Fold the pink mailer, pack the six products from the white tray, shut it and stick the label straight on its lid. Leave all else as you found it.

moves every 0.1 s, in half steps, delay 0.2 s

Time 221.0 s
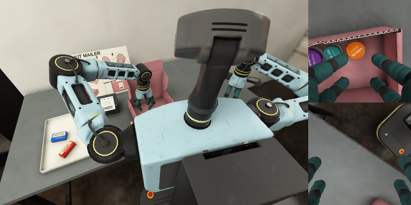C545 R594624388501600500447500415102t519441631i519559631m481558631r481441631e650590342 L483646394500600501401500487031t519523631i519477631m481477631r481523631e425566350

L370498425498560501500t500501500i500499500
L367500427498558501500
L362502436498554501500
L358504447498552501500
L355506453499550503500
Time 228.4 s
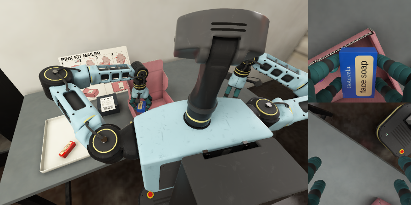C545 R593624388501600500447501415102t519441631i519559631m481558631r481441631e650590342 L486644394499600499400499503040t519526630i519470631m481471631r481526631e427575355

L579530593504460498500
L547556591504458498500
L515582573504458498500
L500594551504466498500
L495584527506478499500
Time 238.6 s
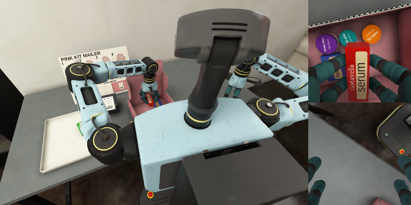C545 R594624388501600500447501415102t519441631i519559631m481558631r481441631e650590342 L493650409499600498404499474022t519517631i519479631m481479631r481518631e435580362

L491578518504482498500
L495560504
L499550498
L499536498t500488496i500522491m500521491r500483493
L499520498
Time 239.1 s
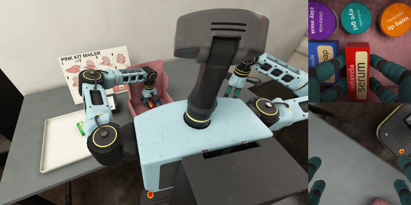C545 R593624387501600500447501415102t519441631i519559631m481558631r481441631e650590342 L492666414500600499408500461022t519517631i519479631m481479631r481518631e438589365

Li500521492m500521492
hold
L499500498
hold
Lt500494498i500511497m500510497r500491497
L499496498t500499500i500499500m500499500r500499500
L499480498t500502500i500498500m500498500r500502500
L498454496t500504500i500496500m500496500r500504500
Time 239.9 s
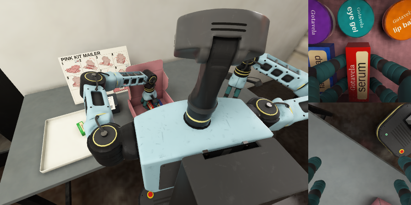C545 R593624387501600500447501415102t519441631i519559631m481558631r481441631e650590342 L492669414500600500408500461023t519518631i519479631m481480631r481519631e438590365

L504426485501508502500
L512406470501522502500e487444486
L510400448500530500500t500503500i500501500m500501500r500502500
L495406431500530500500i500501500m500501500
L466428416
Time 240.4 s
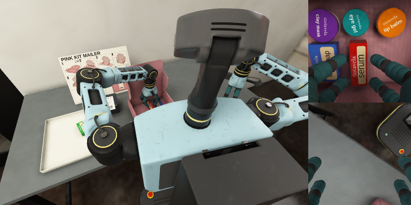C545 R593624388501600500447501415102t519441631i519559631m481558631r481441631e650590342 L493656412500600501405500468031t519522631i519475631m481475631r481523631e436581363

L433458408498500501500
L408482403496486500500m500499500
L396494402496480500500
L394498401497478499500
L394498401498478501500
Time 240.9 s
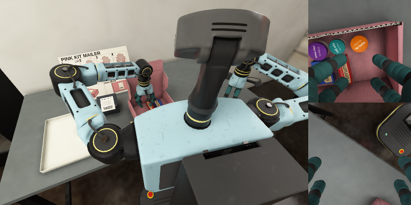C545 R593624387501600500447500415102t519441631i519559631m481558631r481441631e650590342 L482644393500600501404500473033t519524631i519476631m481476631r481524631e418576347

L389500410498478501500
L379502426496480502500
L371504445496480502500
L363506465496482502500
L360506477496482502500
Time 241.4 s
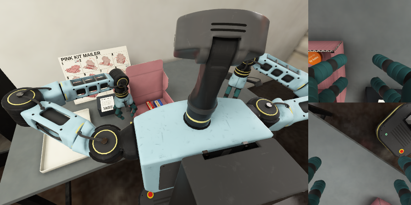C545 R593624387501600500447500415102t519441631i519559631m481558631r481441631e650590342 L457644374501600501409501458033t519524631i519476631m481475631r481524631e401583318

L357506485499484503500
L357506485499484503500
L357506485499484503500
L357508485499482503500
L357508485499482503500
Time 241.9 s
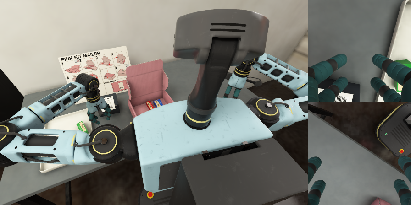C545 R593624387501600500447501415102t519441631i519559631m481558631r481441631e650590342 L426645370501600501415501447033t519524631i519476631m481475631r481524631e399591297

L383506488499486503500
L429502492
L471500496
hold
hold
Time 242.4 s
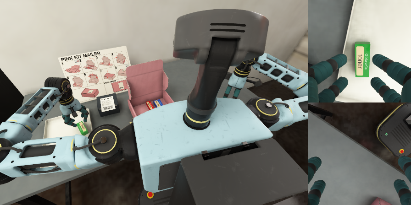C545 R593624387501600500447501415102t519441631i519559631m481558631r481441631e650590342 L402646368501600500421501439033t519524631i519476631m481475631r481524631e400593291

hold
L490540512t500505500i500495500m500495500r500505500
L482576522500498500500
L482594522m500496500
L487584515501498502500
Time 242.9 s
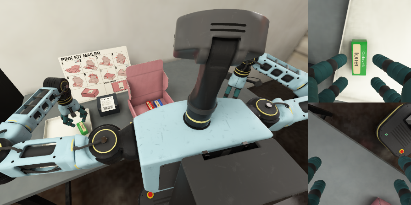C545 R593624387501600500447501415102t519441631i519559631m481558631r481441631e650590342 L401650369500600500421500439037t519527631i519474631m481473631r481526631e399592294

L495574504
L499562498
L500542496
hold
L500504500
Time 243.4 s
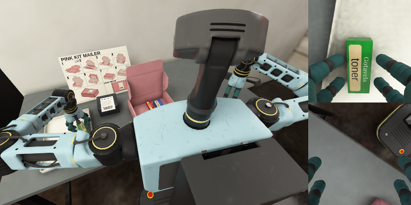C545 R593624387501600500447501415102t519441631i519559631m481558631r481441631e650590342 L399668372500600500422500438042t519529631i519471631m481471631r481529631e399593298

hold
hold
Lt500495500i500505500m500505500r500495500
hold
Lt500495500i500505500r500495500
Lt500495500i500505500m500505500r500495500
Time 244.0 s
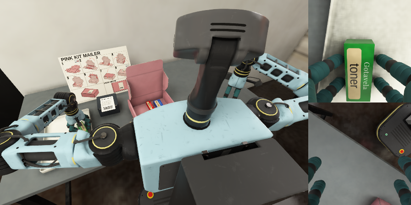C545 R593624387501600500447501415102t519441631i519559631m481558631r481441631e650590342 L399669372500600500422500438038t519527631i519473631m481473631r481527631e399593298

Lt500495500i500505500r500495500
Lt500499500i500502500m500501500r500498500
Lt500495498i500509497m500509497r500491497
Lt500490496i500517494m500516494r500484494
L501492497t500487495i500521492m500520493r500480492
L501456497r500481493
L502414499
L506384499
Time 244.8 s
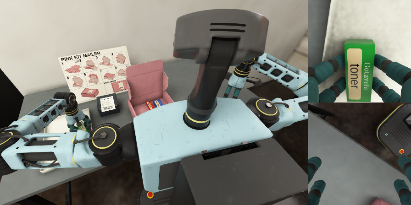C545 R593624387501600500447501415102t519441631i519559631m481558631r481441631e650590342 L399667372500600500422500438029t519522630i519477631m481477631r481522631e399593298

L518378500500502500500
L555404502500508500500
L594438505497516499500
L626472507497520499500
L639488508497522499500
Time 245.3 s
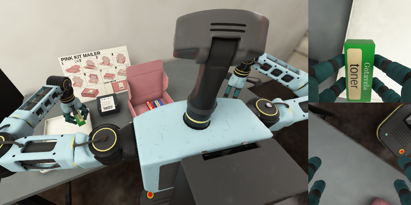C545 R593624387501600500447501415102t519441631i519559631m481558631r481441631e650590342 L407645373500600501419500441028t519522630i519477631m481477631r481522631e399591296

L644496508500522500500
L643498506499522498500e502480564
L644500508501522497500e508472581
L643500510501522497500e515472595
L643500519501522497500e525472610
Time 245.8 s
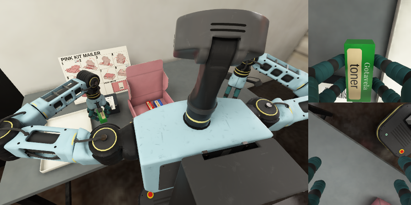C545 R593624387501600500447501415102t519441631i519559631m481558631r481441631e650590342 L437644375499600500411499455028t519522630i519477631m481477631r481522631e399588309

L641498529499522498500
L636498545499520498500
L629498559501518497500
L625500570501516497500
L619502575501514497500
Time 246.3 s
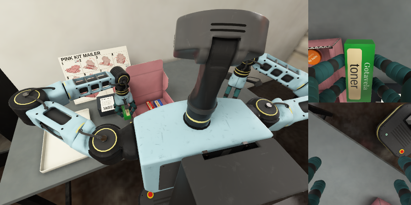C545 R593624388501600500447501415102t519441631i519559631m481558631r481441631e650590342 L468644383498600499405498470028t519522630i519477631m481477631r481522631e408582336

L594508583
L562518590
L517532590503494496500
L480550581504484498500e525522523
L465572555504478498500e510526511
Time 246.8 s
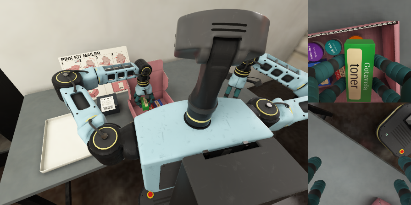C545 R594624388501600500447501415102t519441631i519559631m481558631r481441631e650590342 L486647402499600499403499475028t519522630i519477631m481477631r481522631e426583356

L468586529504476500500e503534505
L480582510504482498500
L490568503
L496554500502496499500
L499544498
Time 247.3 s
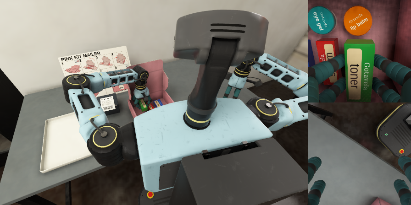C545 R593624387501600500447501415102t519441631i519559631m481558631r481441631e650591342 L480663409500600500408500462028t519522630i519477631m481477631r481522631e427590358

L498526496
L498512496
hold
hold
hold
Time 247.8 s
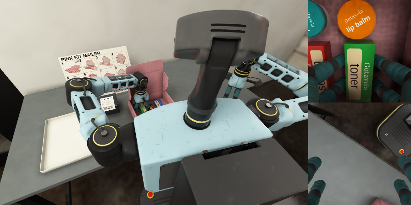C545 R593624387501600500447501415102t519441631i519559631m481558631r481441631e650591342 L480669409500600500408500461028t519522630i519477631m481477630r481522631e427593358

R458514496497514504500t500502500i500498500m500497500r500503500 L499496498t500490497i500518494m500517494r500483494
R416528497495530507500t500512500i500488500m500488500r500512500 L501490497t500495499i500508498m500508498r500492498
R385538496494540510500m500488500r500512500 L501466497t500501500i500499500m500499500r500501500
R378540497493542512500t500511500i500489500m500488498r500512498 L505436493500502500500t500502500i500497500m500497500r500503500
R378540495493544512500t500511490i500489492m500488489r500512489 L520408477500510500500t500504500i500496500m500496500r500504500
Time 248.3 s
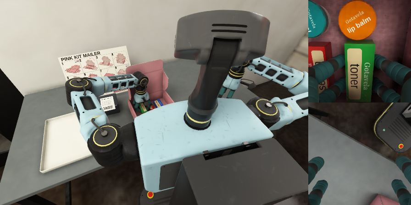C545 R582628388498600498435497424085t519450631i519551631m481550631r481450631e647590351 L481667409500600500408500461030t519523631i519476631m481476631r481523631e427592358

R379540494493544512500t500512486i500488488m500485485r500515485 L536392460501518502500
R381540498493542512500t500515483i500483483m500485484r500515484e438502592 L544384445504534505500m500499500r500503500
R383540506491538513500t500512487i500486485m500488487r500512487e435500585 L544376440508550507500t500502500m500499500
R389536523491532513500t500510491i500490489m500491491r500509491e431504578 L539370443510566511500i500499500r500502500
R399532540494526514500t500502498i500495495m500496497r500504497 L533368448511576513500
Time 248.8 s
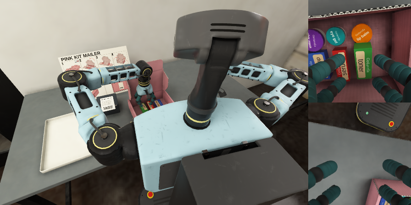C545 R555637388489599494415487448044t519470614i519531616m481529614r481470614e635590373 L488644401498600504402499479038t519527631i519473631m481473631r481527631e426581356

R414528560494518514500t500502499i500497498m500497498r500503498 L522370463510582515500i500499500
R427524574495510513500t500503499i500498498r500503499 L514370478509586518500m500499500
R437522580497504512500t500503498i500498498m500498498 L505370496506588517500
R445524578499502512500i500498499 L495368513503588516500
R455532562500500509500t500502499i500496498m500496498r500504498 L486370540497582512500
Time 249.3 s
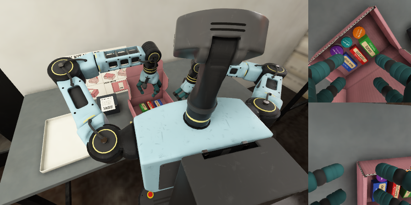C545 R536643401480597489411477461032t519476610i519525610m481524610r481476610e621593386 L492615395493599515409487539040t519528631i519472631m481472631r481528631e428568353

R464542544501500506500t500501500i500499499m500499500r500500499 L480376563494578510500e536462505
R474550524 L473394587490570507500e549458509
R483550511502502504500t500499500 L468418603490562507500e561468519
R487550504m500501500 L462456614492548506500e567488532
R487550502 L462488614495534504500
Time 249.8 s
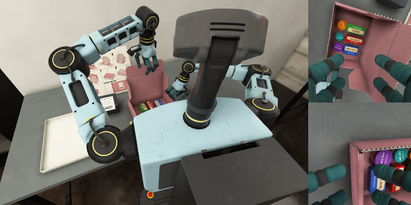C545 R529653411476596488412473461029t519477609i519523609m481522609r481477609e613597390 L488590410495599513446486583040t519528631i519472631m481472631r481528631e436559354

R487552502 L471506581499520503500
R487548500
R492532497
hold
L499498498
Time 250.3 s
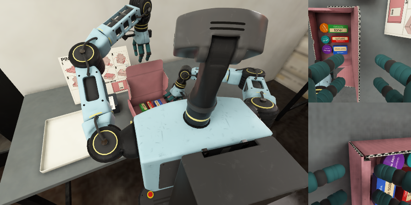C545 R526664411475596488412472461030t519477609i519523609m481523609r481477609e611602391 L483589425495599511460488591040t519528631i519472631m481472631r481528631e445560359

hold
hold
hold
hold
hold
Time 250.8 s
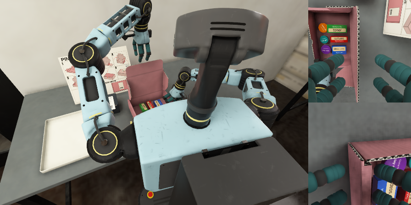C545 R526664411475596489412472461030t519477609i519523609m481523609r481477609e611602391 L483589426495599512460487591040t519528631i519472631m481472631r481528631e445560359

hold
Rt500505500i500495500m500495500r500505500 L498524496t500496500i500505500m500505500r500495500
R497500499 L498550496m500509500
Rt500505500m500495500r500505500 L497566495503500501500t500496500i500505500m500504500
Rt500505500i500495500m500495500r500505500 L498566496505500502500t500496500i500505500m500504500r500496500
R499498498t500505500i500495500m500495500r500505500 L499564494505500502500t500496500i500505500m500503500r500496500
Rt500505500m500495500r500505500 L500562496505500502500t500496500r500496500
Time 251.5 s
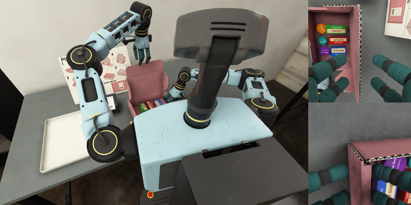C545 R526664411475596489412472461021t519482609i519519609m481518609r481482609e611602391 L482597425494599513460486591031t519524631i519476631m481478631r481524631e440564359

Rt500505500i500495500m500495500r500505500 L502562495505500502500t500498500i500504499m500504499r500496499
Rt500505500i500496500m500495500r500505500 L500558496505500502500i500501500m500501500r500498500
Rt500500501i500496500m500495500r500505500 L500542496t500497500i500506499m500505499r500495499
Rt500501499i500499499m500499499r500501499 Lt500501500i500499500m500499500r500501500
Rt500503497i500497497m500496496r500503497 Lt500497500i500506499m500505499r500495499
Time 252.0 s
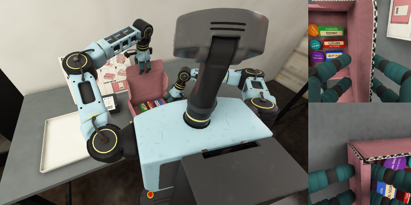C545 R526664411475596489412472461008t519489610i519513609m481512610r481488609e611602391 L483611425492598517460481590022t519520631i519481631m481481630r481519630e436569359

R499500498t500505496i500494495m500493494r500506495 Lt500501501i500497501m500498501r500502501
Rt500505496i500493495m500492494r500507494 Li500498501
Rr500507496
Rr500506496
Rt500504498
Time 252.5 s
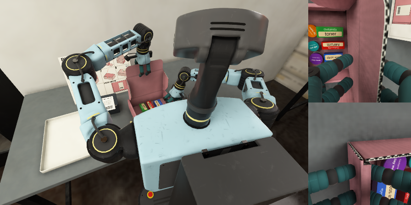C545 R526664411475596489412472461006t519489608i519511608m481511608r481489608e611602391 L483613425492598517460481590021t519519631i519482631m481482631r481518631e436570359

R499496498 L498498496
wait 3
Lt500494500i500506500m500505500r500495500
hold
Lt500494500m500505500r500495500
Lt500494500i500506500m500505500r500495500
Lt500494500i500506500m500505500r500495500
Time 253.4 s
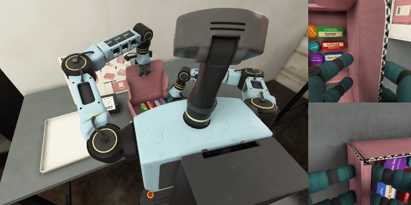C545 R525664411475596489412473461006t519489608i519511608m481511608r481489608e610602391 L482612425492598517460481590012t519514632i519486631m481485631r481515631e436569359

Lt500494500i500506500m500505500r500495500
Lt500494500i500506500m500505500r500495500
Lt500499499i500501499m500505500r500495500
Lm500505500r500495500
Lt500494498i500507497m500504498r500496498
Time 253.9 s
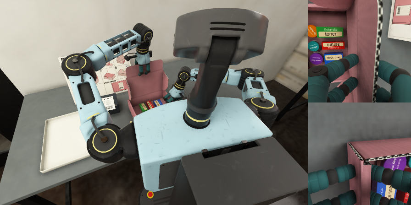C545 R525664411475596489412473461006t519489608i519511608m481511608r481489608e610602391 L482612425492598517460481590000t519508632i519491632m481491631r481509631e436569359

Lt500489496i500514495m500510495r500490495
Lt500486494i500518491m500515491r500484491
Li500518491m500516492
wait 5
L499498498504500500500
L498500501520500508500
L495500504537500516500
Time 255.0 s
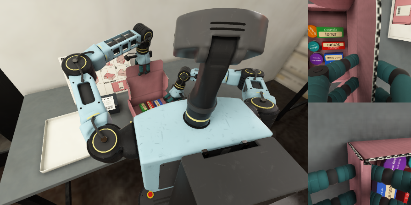C545 R525664411475596489412473461006t519489608i519511608m481511608r481489608e610602391 L482613425492598517460481590000t519506632i519493631m481493631r481507631e435569359

L495502507548500521500
L493504508552500524500
L495506507553500523500
L495508507553500523500
L495510507553500523500e499490494
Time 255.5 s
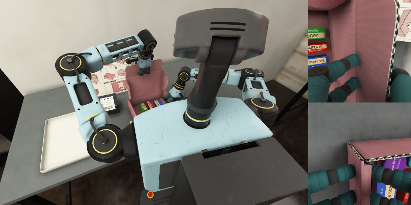C545 R525664411475596489412473461006t519490608i519511608m481511608r481489608e610602391 L481613427480587544465451580000t519507632i519493631m481493631r481508631e431567356

R501498497 L494512510553500523500
L492512511553500523500
L492514511553500523500i500516493m500514493
L492516511554498525500
L494518510552498524500
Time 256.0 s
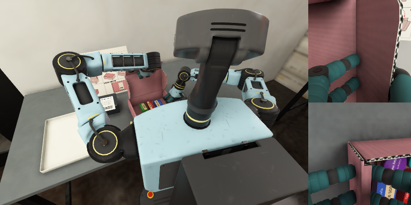C545 R525664411475596489412473461005t519490608i519511608m481511608r481489608e610602391 L480614430467558574477419553000t519507632i519493631m481493630r481508631e432566355

L495512507537500516500
hold
hold
hold
L496502500i500514494r500483491
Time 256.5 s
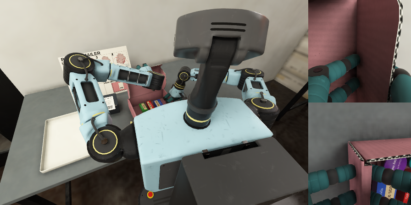C545 R525664411475596489412473461005t519490608i519511608m481511608r481489608e610602391 L479616432462532587487405529000t519508632i519494631m481493630r481508631e435569359

L496500497500500500500t500489495i500511495m500510495r500487493
L500494487486500494500t500496499i500504499m500503499r500495498
L506486475471500487500t500501500i500499500m500499500r500501500e488482484
L510480466460498482500t500503500i500497500m500497500r500503500
L512480465457500481500t500505500i500495500m500495500r500505500
L509484473469500486500t500517498i500483499m500482500r500516499
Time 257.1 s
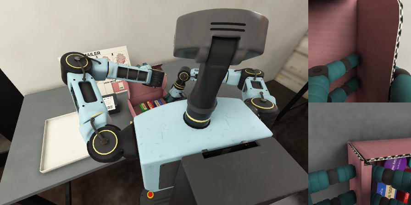C545 R525664411475596489412473461005t519490608i519511608m481511608r481489608e610602391 L481614429464546581482411542002t519510632i519492631m481492630r481510632e433566356

L506488484480500492500t500530497i500468498m500467499r500526499
L506478486483500493500t500530498i500466499m500466500r500529500
L508464480477500489500i500478500m500479500
L509450473471500485500t500507500
L510444471468500484500m500498500r500505499
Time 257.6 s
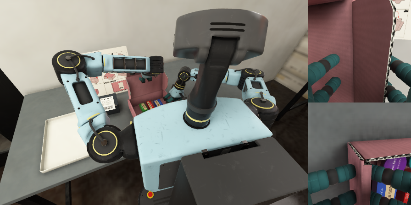C545 R526664411475596489412473461005t519490608i519511608m481511608r481489608e611602391 L483610424468564570474423558069t519543630i519458630m481458631r481539632e431564354

L512438470466500485500
L512434474463500484500
Rt500503499m500492494r500505497 L508434480459506484500
L501438493456512483500
L488454512455522486500
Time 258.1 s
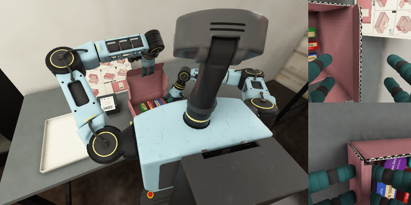C545 R526664411475596489412473461006t519490608i519511608m481511608r481489608e611602391 L485597418477583550467445577073t519544631i519456631m481456631r481544631e432560352

L479470530454530489500
L472484543456536492500
L471488545461536492500
L477492531473526495500
hold
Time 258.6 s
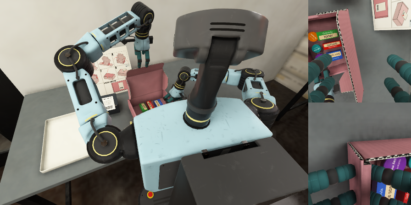C545 R526664411475596489412473461006t519489609i519511608m481511608r481489608e610602391 L481591424493598521483478596073t519544631i519456631m481456631r481544631e438561357

hold
hold
hold
L496512506
L495526512
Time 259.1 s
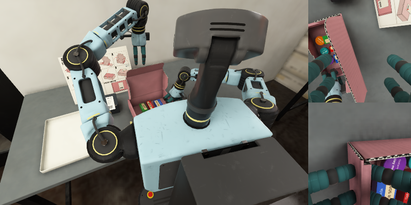C545 R526664411475596489412473461006t519489609i519511608m481511608r481489608e611602391 L480590426495599516488484598073t519544631i519456631m481456631r481544631e441562358

L495534509
L499536503
L499534494
L502534486502498499500
L503536479502490499500
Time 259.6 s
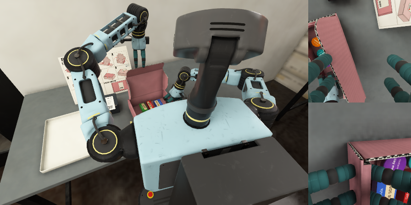C545 R526664411475596489412473461006t519489609i519511608m481511608r481489608e611602391 L480597428495599516488483598073t519544631i519456631m481456631r481544631e439565359

L504540471502484499500
L504540467500478500500i500501501
L503540465500476500500i500501501
L502542468501474497500
L499546471503474496500e477510489
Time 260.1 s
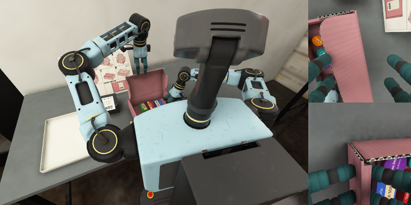C545 R526664411475596489412473461006t519489608i519511608m481511608r481489608e610602391 L481605422493598516477483596073t519544631i519455631m481456631r481544631e434567358

L498550477502478495500i500501501
L496550482500482496500
L496550491496488495500
L495548498494494496500m500501500
L497534499
